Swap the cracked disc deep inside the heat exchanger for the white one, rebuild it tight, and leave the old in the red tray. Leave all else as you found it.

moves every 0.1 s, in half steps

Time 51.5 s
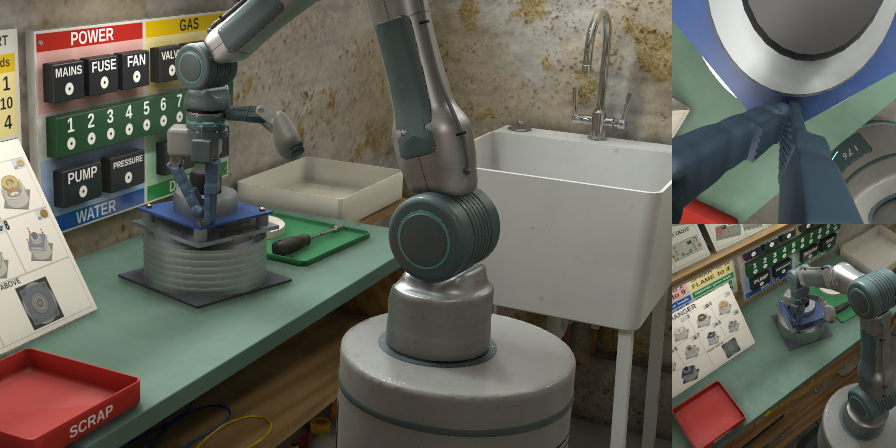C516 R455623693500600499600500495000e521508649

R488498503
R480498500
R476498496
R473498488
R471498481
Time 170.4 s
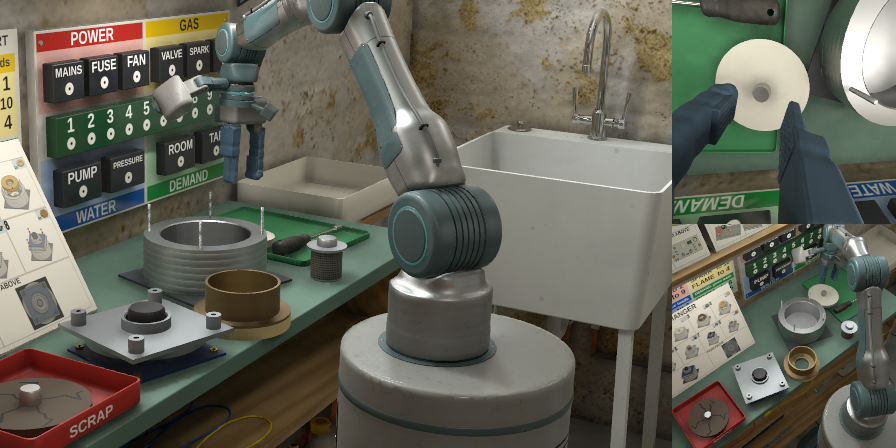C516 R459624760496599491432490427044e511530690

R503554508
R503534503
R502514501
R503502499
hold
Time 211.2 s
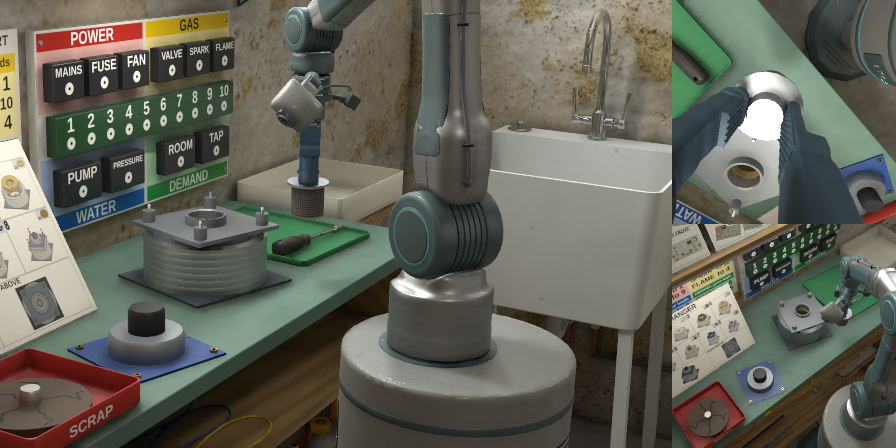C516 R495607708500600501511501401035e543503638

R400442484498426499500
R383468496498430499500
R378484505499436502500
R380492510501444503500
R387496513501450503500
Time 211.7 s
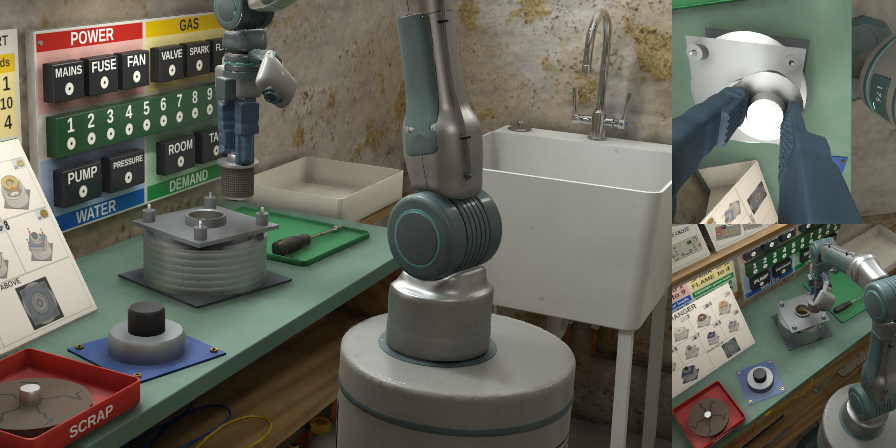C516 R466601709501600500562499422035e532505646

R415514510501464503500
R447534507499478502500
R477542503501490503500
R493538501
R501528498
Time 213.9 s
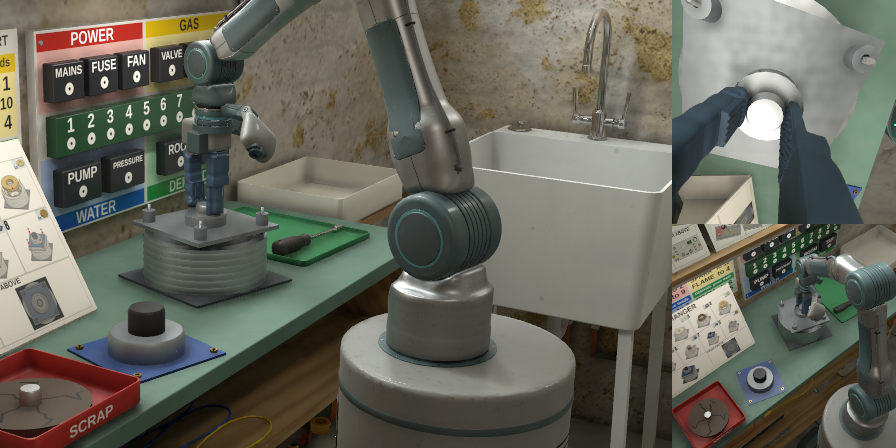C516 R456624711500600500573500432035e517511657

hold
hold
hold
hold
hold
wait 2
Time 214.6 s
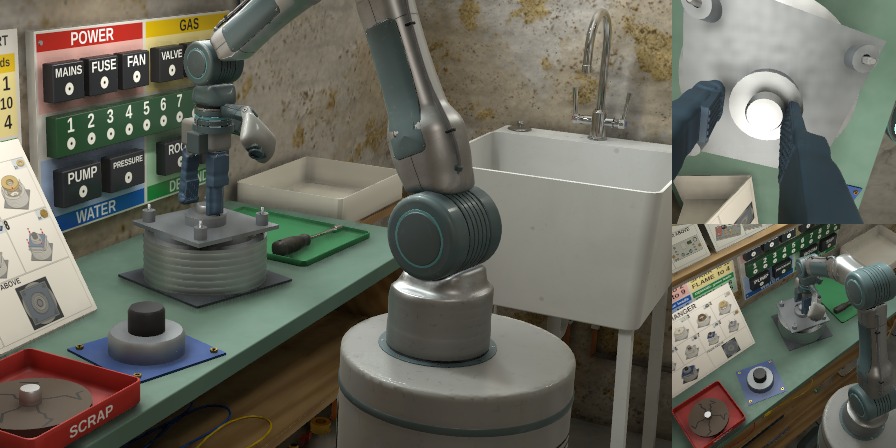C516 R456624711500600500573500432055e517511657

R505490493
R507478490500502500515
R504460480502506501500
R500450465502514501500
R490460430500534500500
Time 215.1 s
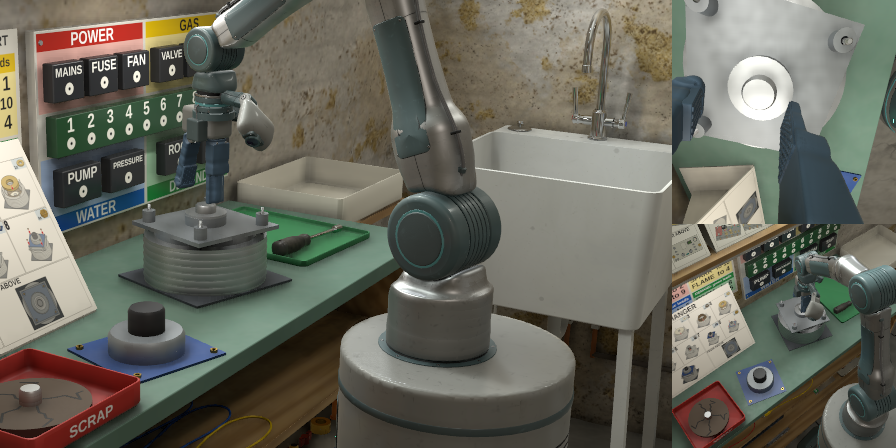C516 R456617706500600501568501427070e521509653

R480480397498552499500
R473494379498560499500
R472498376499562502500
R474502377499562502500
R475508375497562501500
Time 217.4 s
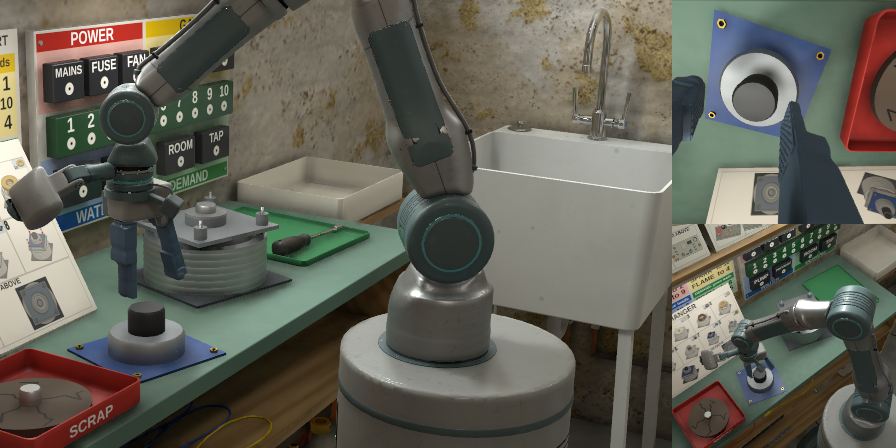C516 R438630622500600500432500427070e513509629

hold
hold
hold
R498506504
R494520508
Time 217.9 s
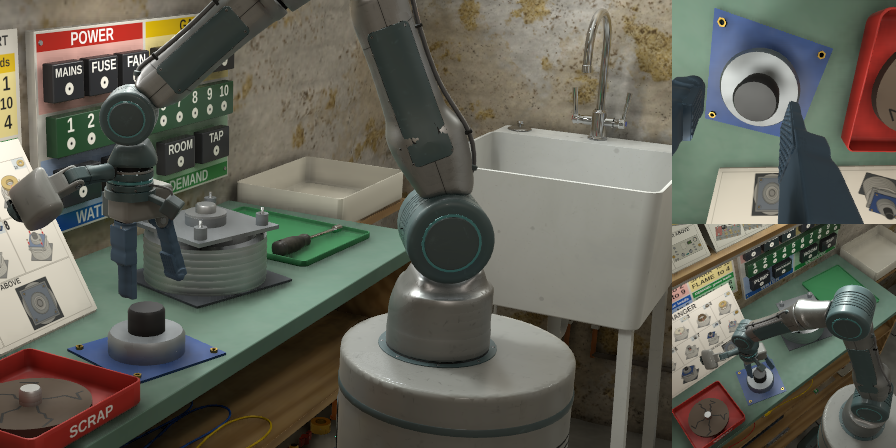C516 R437632623500600500432500427070e513509629

R492540508
R498554505
R503554503
R507544505
R507530505
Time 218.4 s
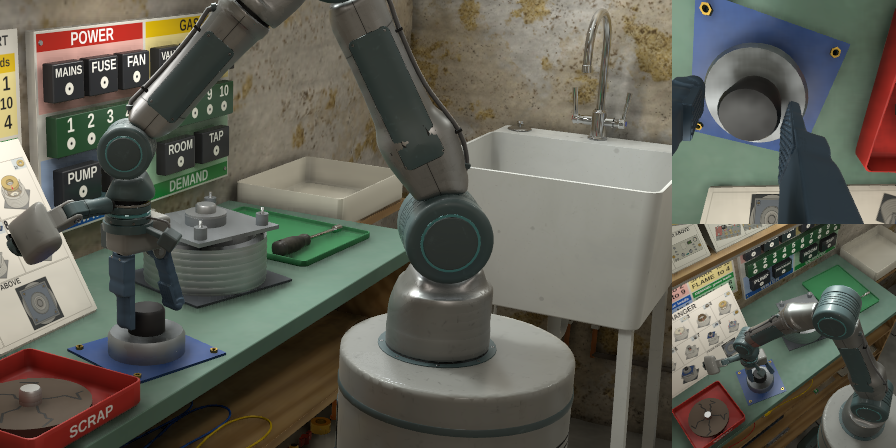C516 R437644624500600500432500427070e505512629

R508520508
hold
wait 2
R504498502500500500460
R504498502500500500460
R504498502500500500460
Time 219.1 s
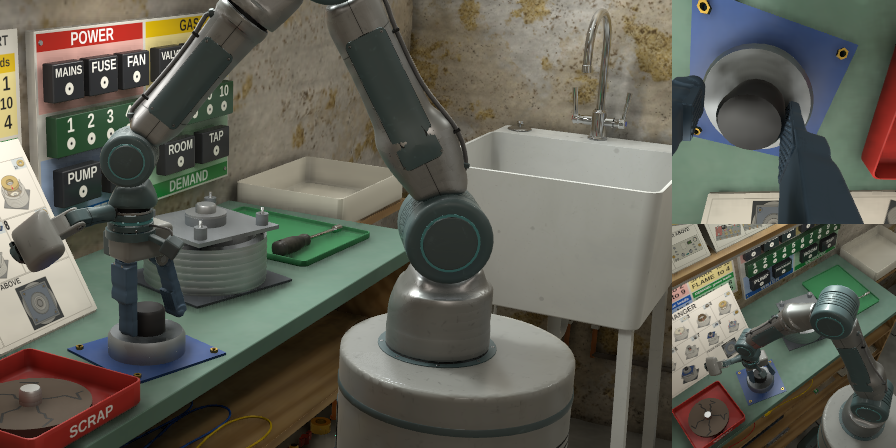C516 R437646625500600500432500427070e503513629

R502498501500500500460
R502498501500500500490
R502498501500500500490
R502498501500500500490
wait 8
R502490501
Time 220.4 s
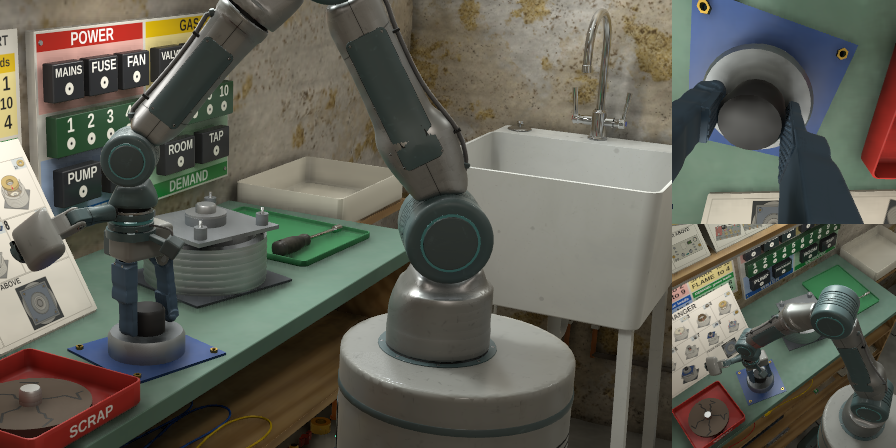C516 R437646625500600499432499427054e503513629

R504480502
R514464502
R531452505
R558448508
R576456512
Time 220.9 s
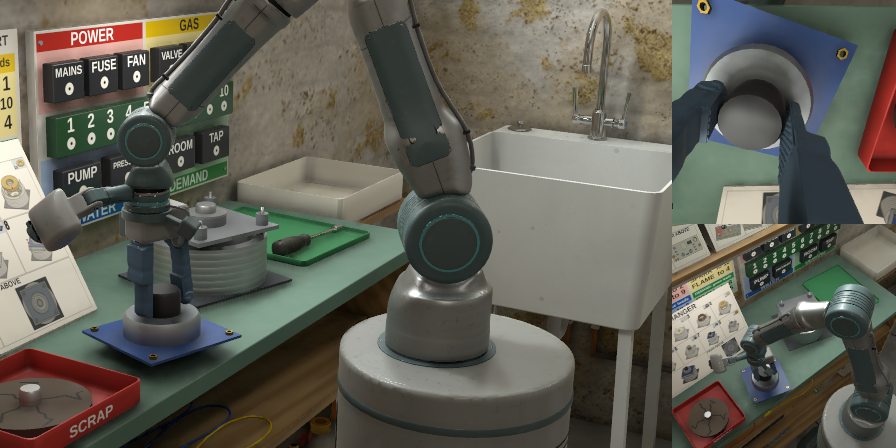C516 R445638626499600499432499427054e512509630

R586462514
R588466515
R586466518
R585464520
R583462526
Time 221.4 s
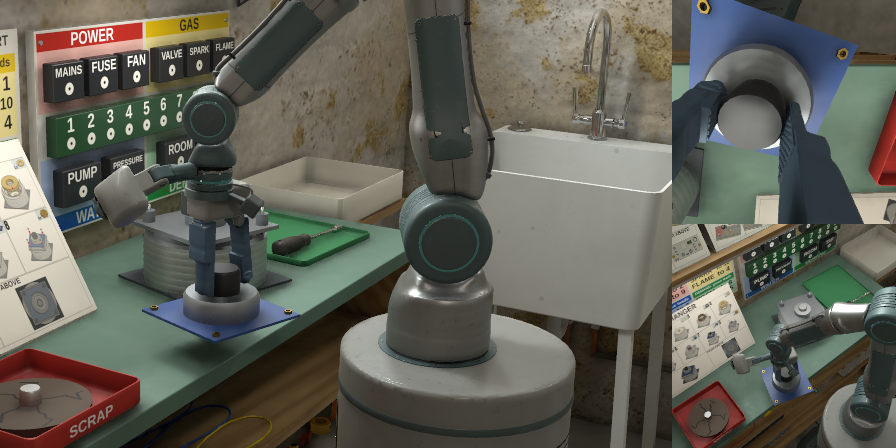C516 R466630630499600499432499427054e535503631

R580460531
R576458540
R568456548
R555452559
R537452569
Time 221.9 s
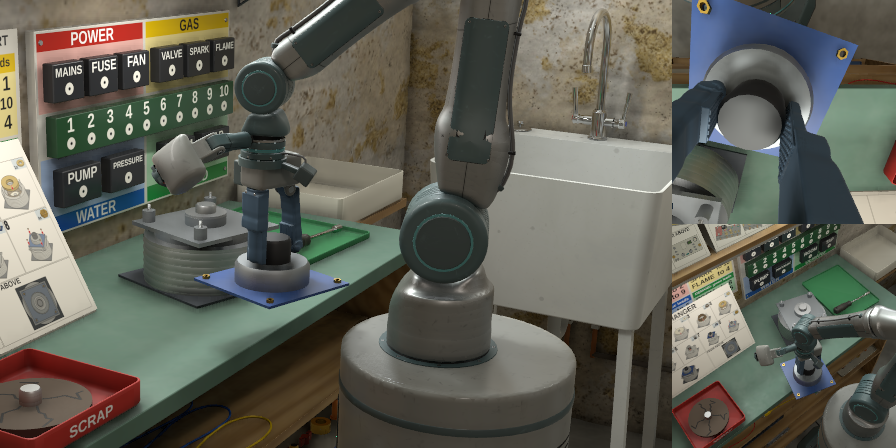C516 R482621642499600499432499427054e559503630

R517452580
R500456583
R487456584
R477460582
R468462582
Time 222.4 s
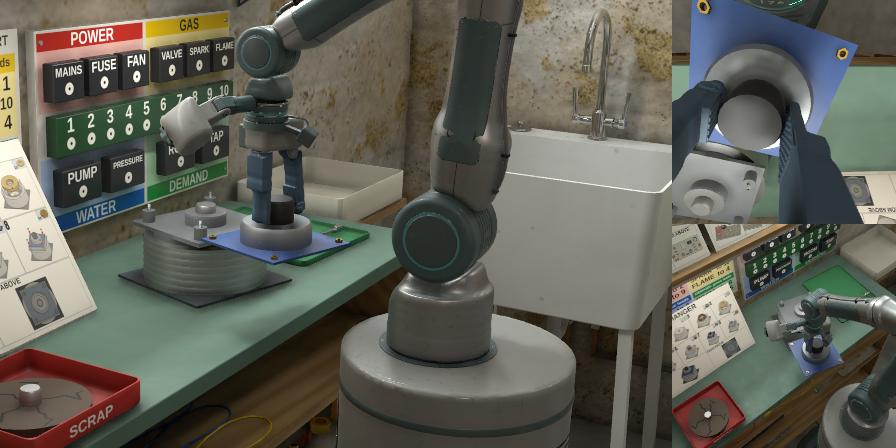C516 R480612661500600499432499427054e558503627

R462466581
R456472579
R453478577
R449480576
R448482573
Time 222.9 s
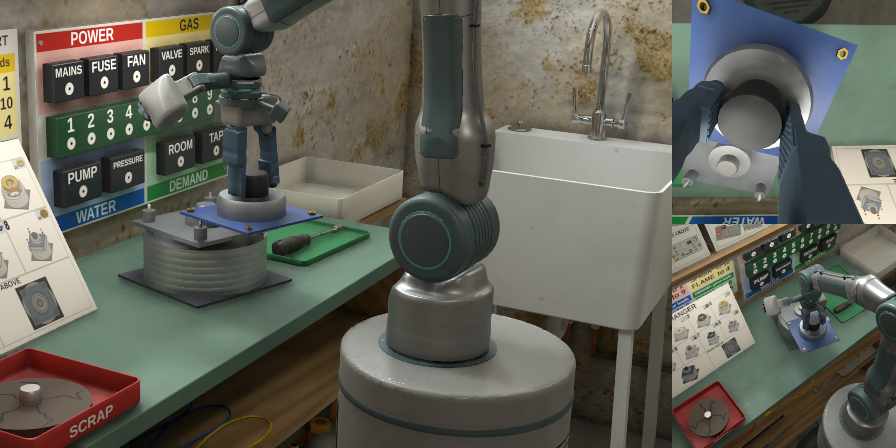C516 R469607681500600499432499427054e543503634

R446484572504500500500
R448486569
R455486557
R466488542
R474488534
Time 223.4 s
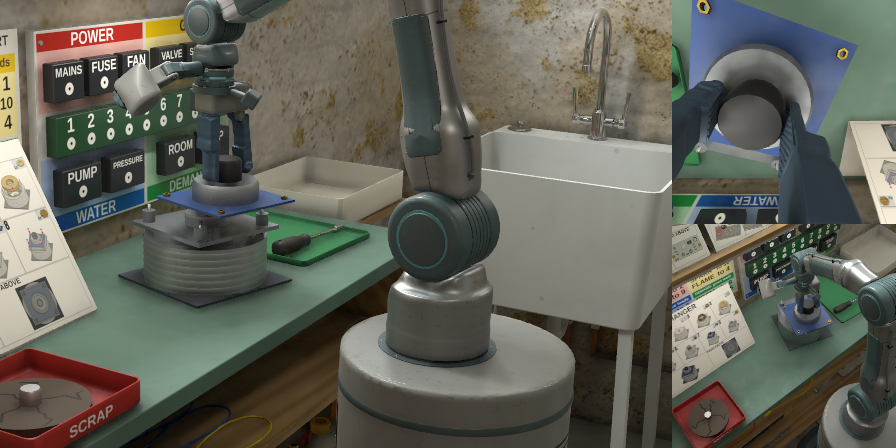C516 R458605695500600500432500427054e530505644

R475488533
R475490533
R475492531
R475490531
R475492531
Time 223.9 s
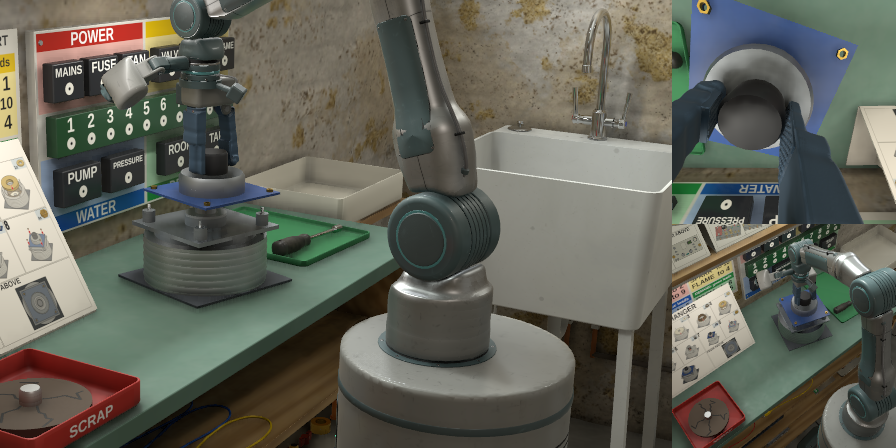C516 R450604704500600500432500427054e523507650

R481506524
R487522514
R496526505
R500516500
R503504499
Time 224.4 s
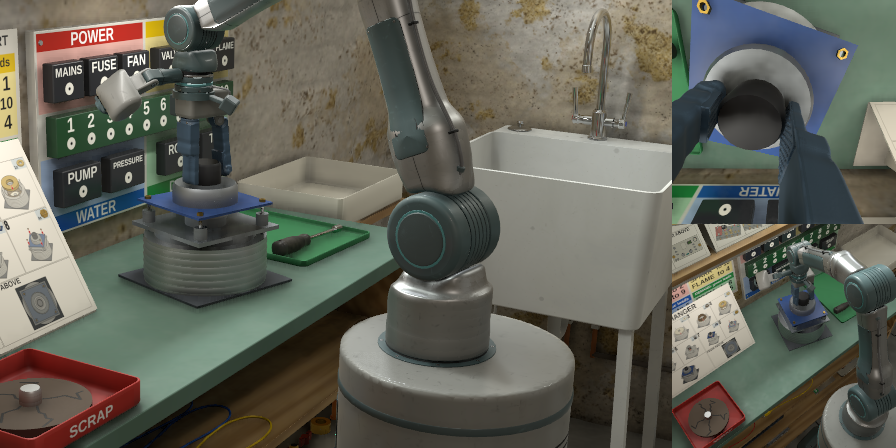C516 R448610707500600500432500427054e518510654

R501496498
hold
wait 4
R502492495
hold
hold
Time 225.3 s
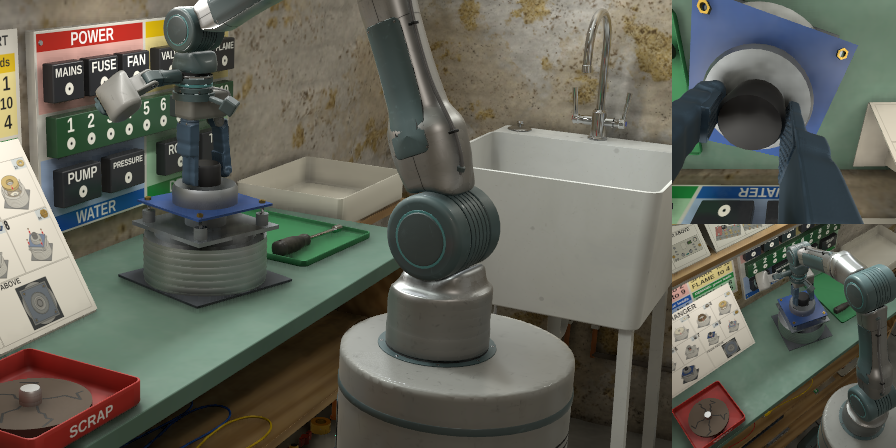C516 R448610707500600500432500427054e518510654

hold
R501490498
R501488498
R502488501
R502488505
R503492508501500498500
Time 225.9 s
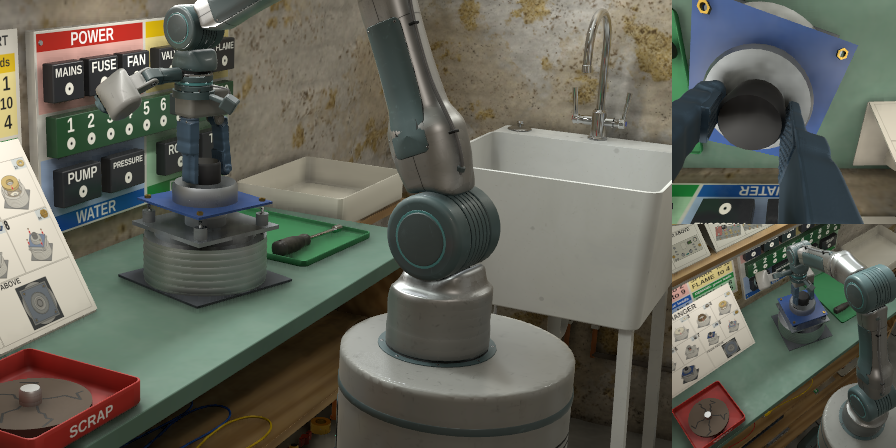C516 R448610707500600500432500427054e518510654

R503494508
R503498503
R503500499
R502504496
R502506496
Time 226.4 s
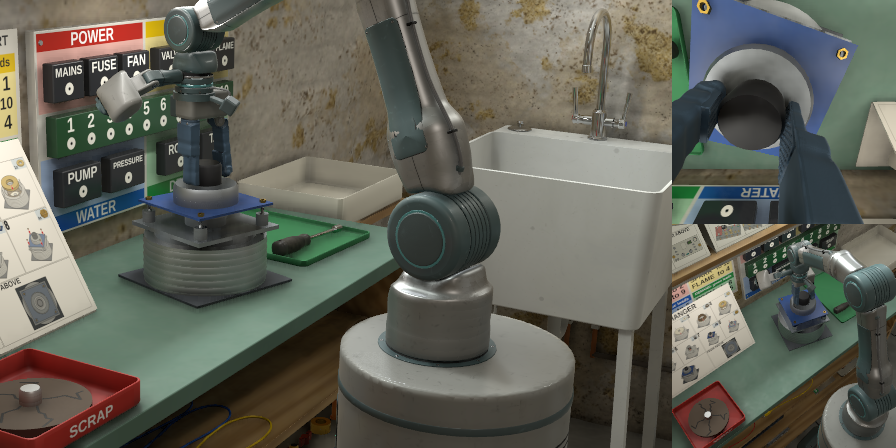C516 R448611708500600500432500427054e517510655

R501512498
R503516499
hold
hold
hold
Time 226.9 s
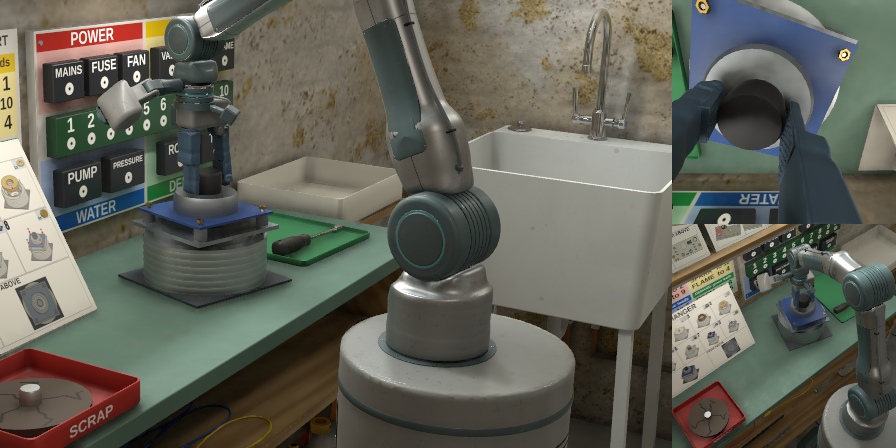C516 R448614709500600500432500427054e517511656

R501500498500500500516
hold
hold
hold
hold
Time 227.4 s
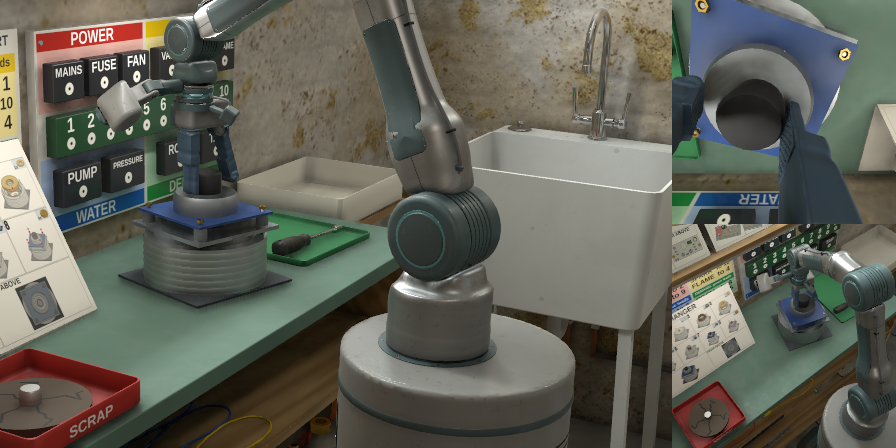C516 R448615709500600500432500427070e516511656

hold
R501490494
R499482488
R506466481
R518456473
R530446461
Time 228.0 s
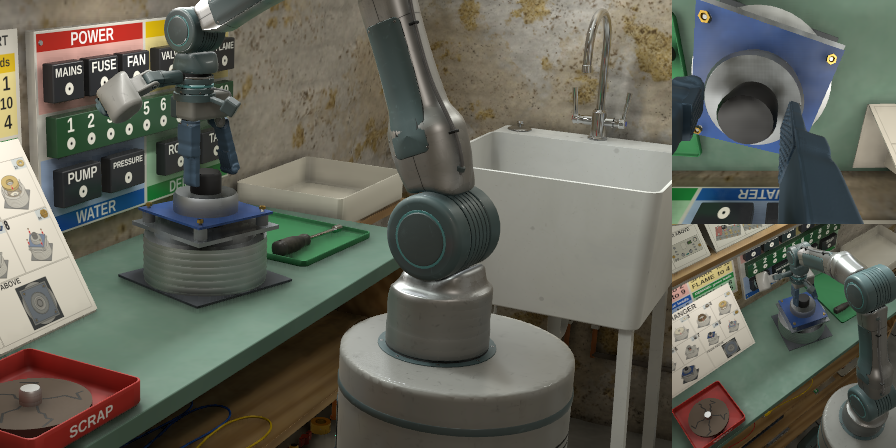C516 R449609706500600500432500427070e520509653

R536446453500500500518
R528446447
R515450447
R503460458
R500474471
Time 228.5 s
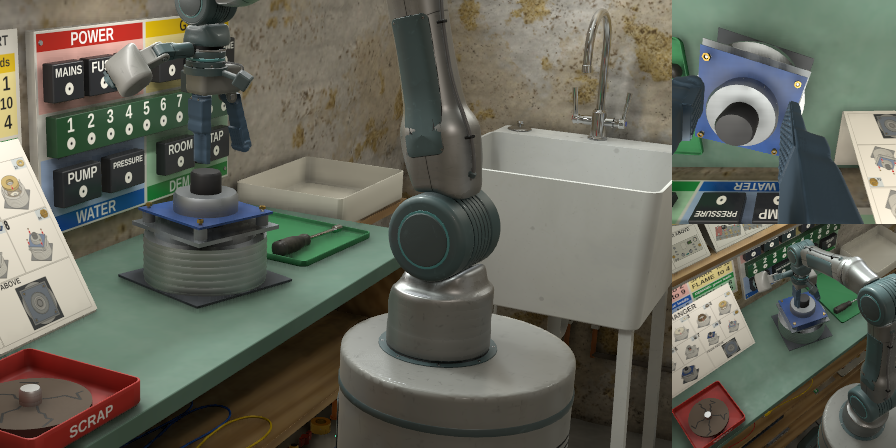C516 R454597694500600500432500427070e530505643

R499486487
hold
R503498499500500500500
hold
hold
hold
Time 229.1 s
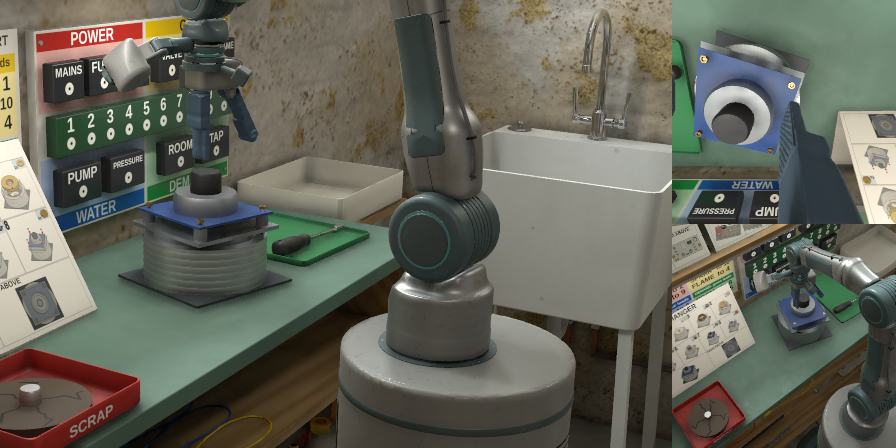C516 R454596692500600500432500427088e530505643

hold
R500504496500474500460
R500510491500448500460
R499516487500422500460
R500520485500408500460
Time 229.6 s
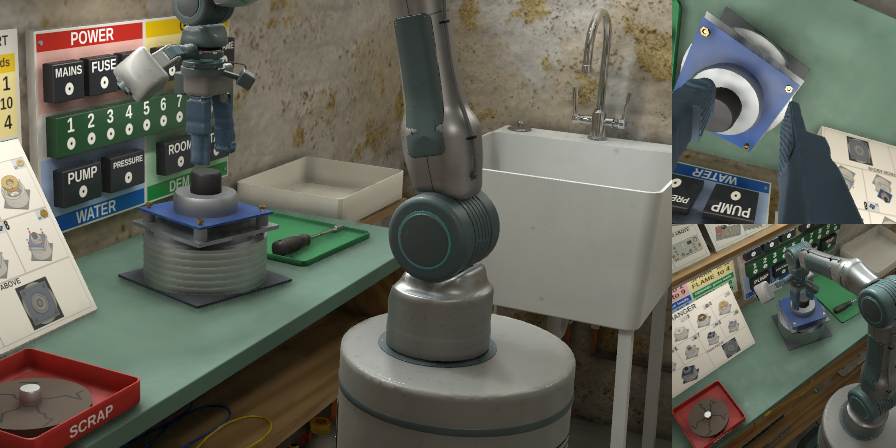C516 R454598691500600500465500406050e530505642

R501522483500400500460
R501522483500400500460
R499520482500400500473
R499520482501398498500
R498522484500398500500
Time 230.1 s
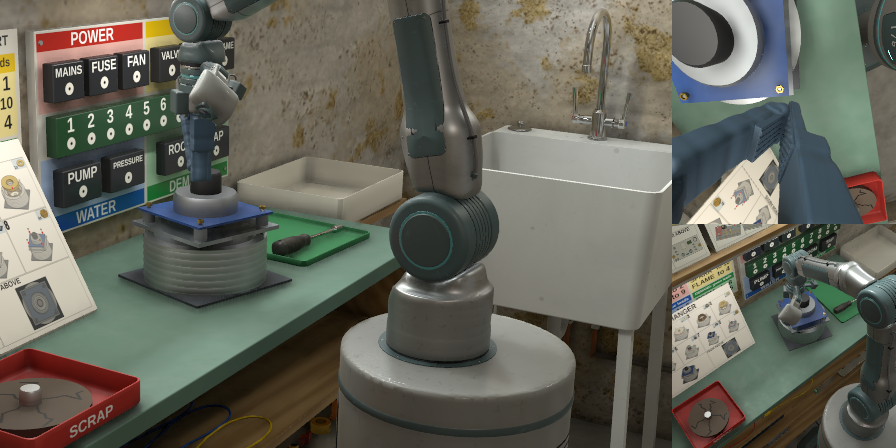C516 R453604687500600500551500414000e529505642

R500524485500400500500
R500526485500400500500
R500530485502402501500
R500544485500412500500
R501552487500426500500
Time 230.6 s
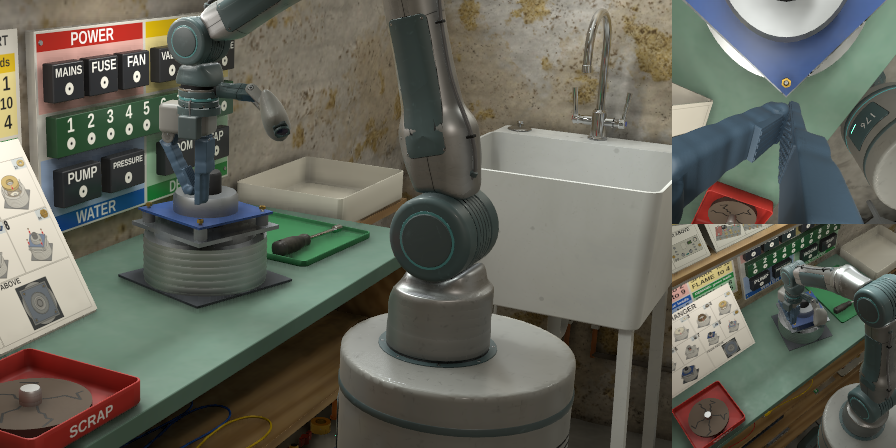C516 R453614683500600499598500480000e527505643

R501548492501454498500
R502534496502478501500
R501516498
hold
hold
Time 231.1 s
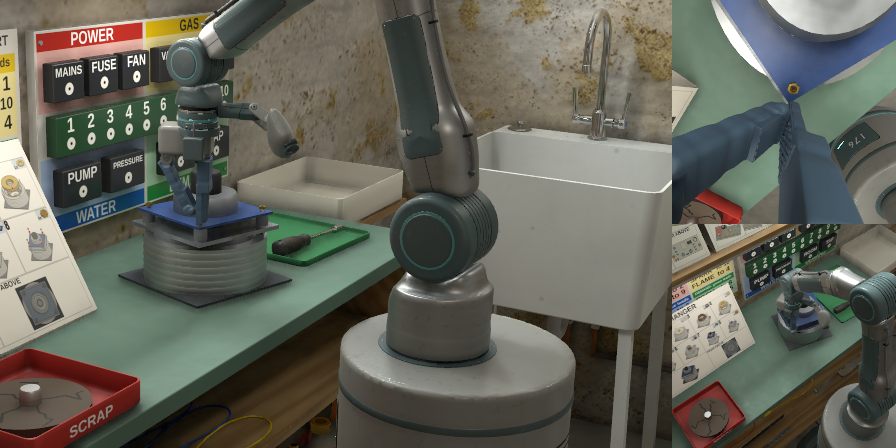C516 R453620683500600500600500495000e524506644

R501508503
R500518504
R500516509
R500504509
R492498508
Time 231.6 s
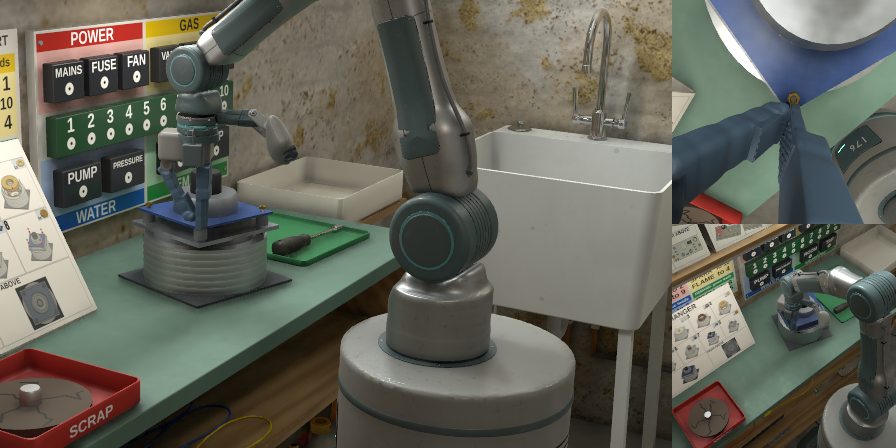C516 R452623684500600500600500495000e522507645

R482498505
R473498512
R473496521
R485496535
R498496543500500500500
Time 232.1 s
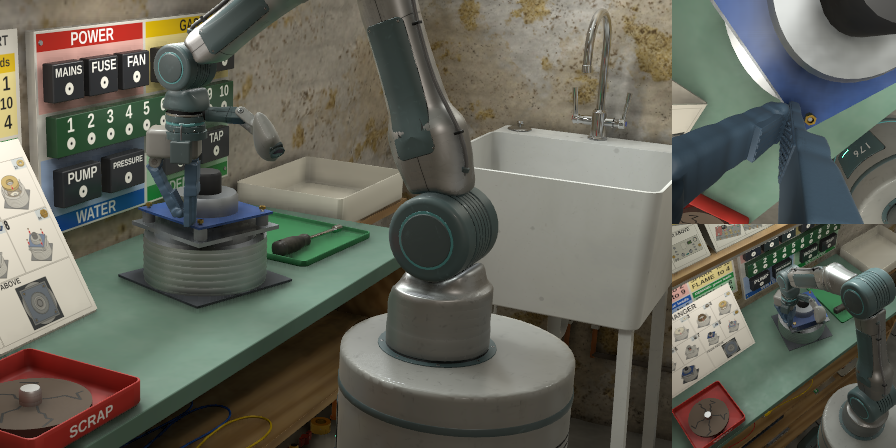C516 R447623689500600500600500495000e518509648

R516498538
R527498523
R532498507
R528498501
R528498497
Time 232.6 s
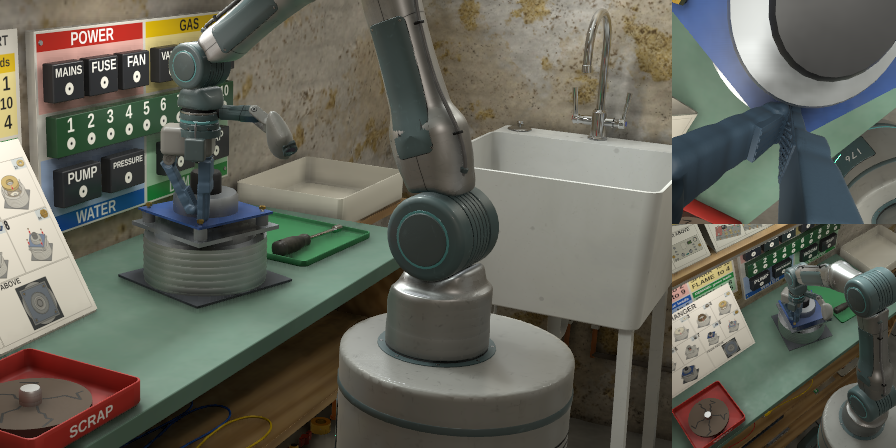C516 R453623694500600500600500495000e520508650

R521496492
R512496488
R504498482
R501498463
R498498446
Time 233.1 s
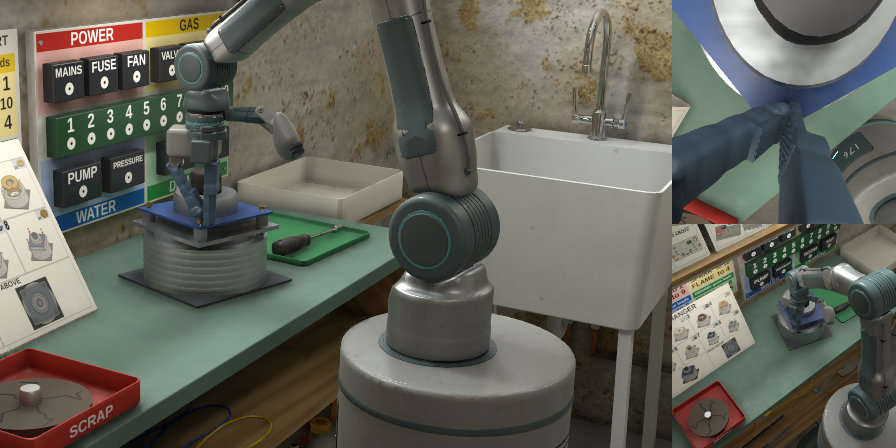C516 R455623690500600500600500495000e522507648

R497498453
R495498472
R492498488
R487498494
R480498500
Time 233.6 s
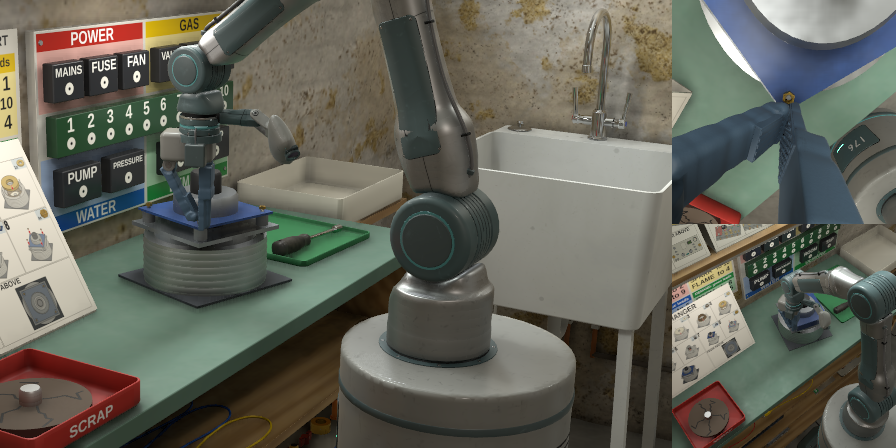C516 R453623684500600500600500495000e523507645

R474496504
R474498510
R474498519
R485498535
R498496545
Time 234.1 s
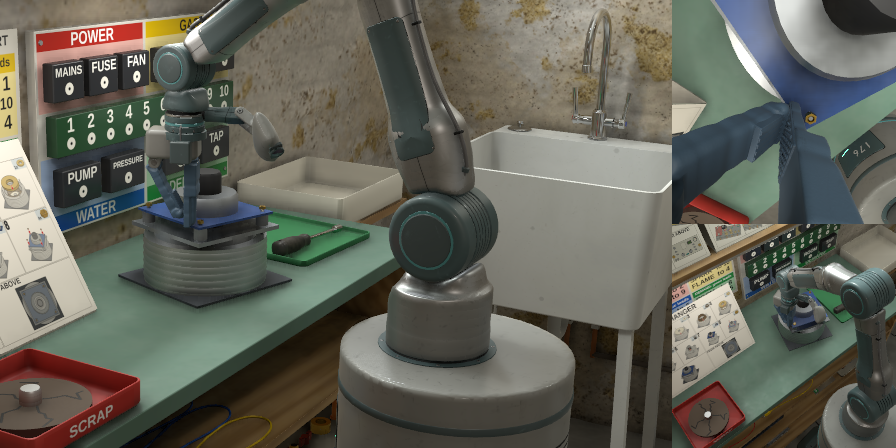C516 R447623689500600500600500495000e518509648

R515498540
R527498523
R532498507
R528496501
R528498497
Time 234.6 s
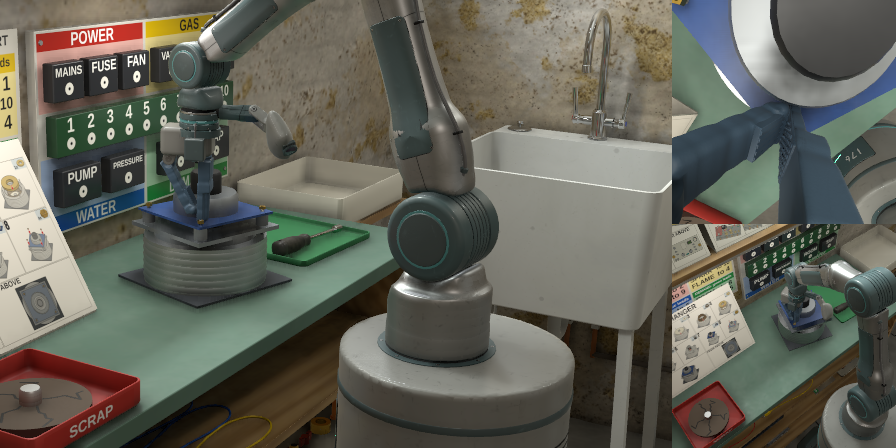C516 R452623694499600500600501495000e520508650

R522498490
R513498486
R504498480
R501498463
R497498448
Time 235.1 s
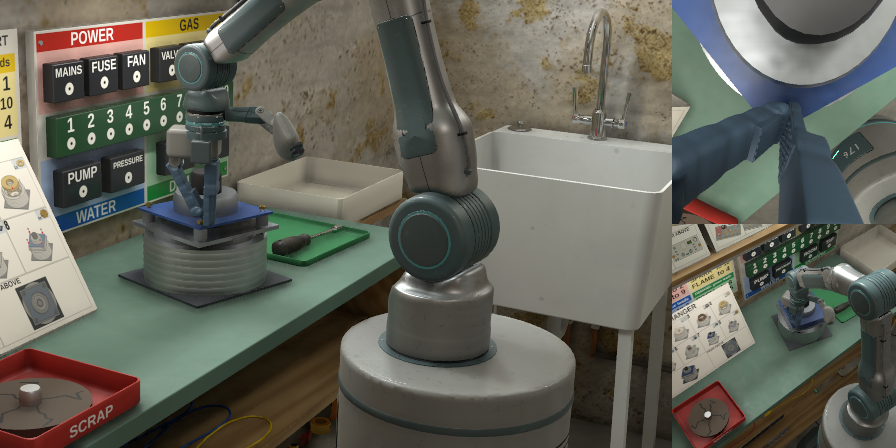C516 R455623690500600500600500495000e522507648

R497498453
R495498472
R490496487
R485496494
R478496499
